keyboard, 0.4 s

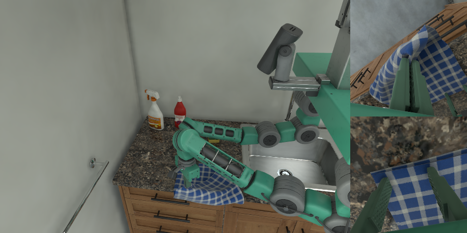R 35 900 928, 0 100 0, 98 0 -19, 58. L 15 777 671, 0 100 0, -48 0 88, 2. Base. Camera 912, -3 54 84, 100 5 0

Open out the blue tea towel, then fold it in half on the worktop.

R> f5 L> x2
